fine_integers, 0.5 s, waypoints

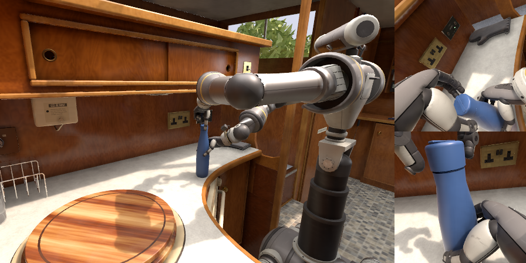R 479 320 998, 20 72 -67, 97 -26 1, 47, tips 13 10 104, 18 67 105, 4 71 105, -11 72 102, -23 67 92. L 477 315 1120, 0 0 -100, -84 55 0, 46, tips 13 -10 104, 20 -69 105, 5 -69 105, -8 -34 55, -18 -33 50. Camera -211 991 1345, 71 -66 -25, -67 -74 4
47871,32028,99806,-19791,-15201,-8836,4697,1342,976,10434,1816,6739,10501,420,7126,10491,-1079,7168,10177,-2341,6663,9194,47735,31508,112000,14918,-27633,-59,4626,1287,-974,10432,1992,-6867,10509,513,-6854,10529,-815,-3366,5513,-1806,-3289,4961

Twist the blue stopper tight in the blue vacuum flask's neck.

47859,32030,99796,-19790,-15175,-8831,3213,1504,3969,9729,1712,5359,10300,473,6215,10383,-993,6747,10225,-2335,6647,9195,47727,31576,111941,25329,-18497,-26,4655,1296,-983,10434,1988,-6849,10508,520,-6891,10533,-816,-3369,5529,-1791,-3290,4964
